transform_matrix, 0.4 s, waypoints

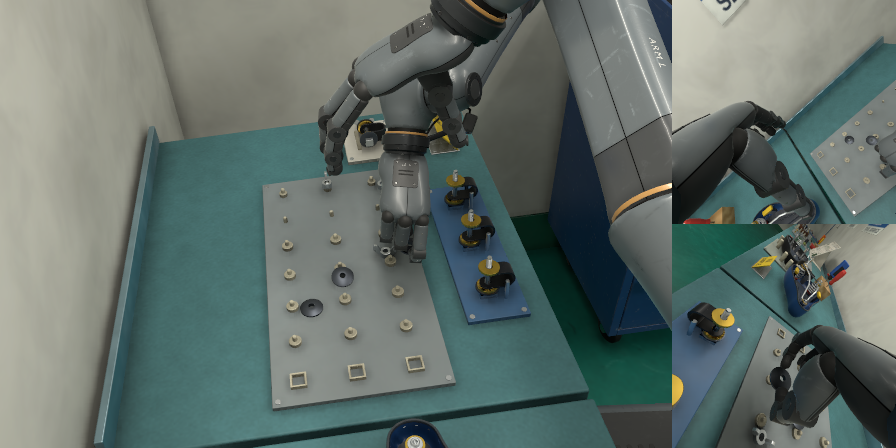R 482 -70 68, 13 2 -99, 6 100 3, 15, tips 17 24 108, 26 66 110, 6 44 65, -13 41 59. L 497 92 369, 0 0 -100, -100 0 0, 96, tips 17 13 122, 29 -106 123, 6 -107 125, -18 -107 121. Camera 516 642 753, 7 -75 -66, -100 -1 -8
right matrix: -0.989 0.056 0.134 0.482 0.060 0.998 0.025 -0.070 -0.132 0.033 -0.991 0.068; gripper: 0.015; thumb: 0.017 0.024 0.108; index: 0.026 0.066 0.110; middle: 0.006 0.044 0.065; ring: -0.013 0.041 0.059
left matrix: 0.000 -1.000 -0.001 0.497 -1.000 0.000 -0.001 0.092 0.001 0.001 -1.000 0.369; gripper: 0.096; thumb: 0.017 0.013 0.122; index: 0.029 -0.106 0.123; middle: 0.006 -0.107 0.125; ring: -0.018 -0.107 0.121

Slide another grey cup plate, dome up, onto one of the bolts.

right matrix: -0.996 0.053 0.074 0.409 0.055 0.998 0.022 -0.035 -0.072 0.026 -0.997 0.084; gripper: 0.000; thumb: 0.017 0.027 0.107; index: 0.026 0.061 0.107; ring: -0.013 0.042 0.058
left matrix: 0.001 -1.000 0.000 0.497 -1.000 -0.001 0.000 0.092 0.000 0.000 -1.000 0.369
